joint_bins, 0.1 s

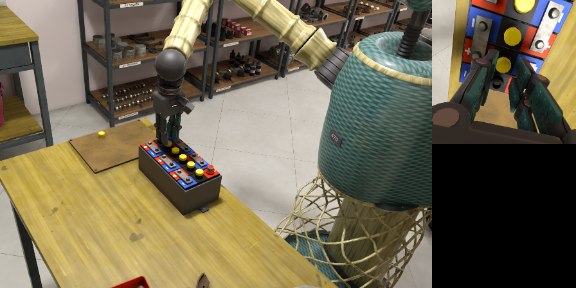R joints 127 41 51 111 -68 -70 129, 689 -181 142, 0 0 -100, 95 30 0, 26. Torso joints 546. Base. Camera 999 797 835, -36 -74 -57, -92 37 11

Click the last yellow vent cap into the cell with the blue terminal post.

128 131 127 121 129 124 119 59 128 128 128 128
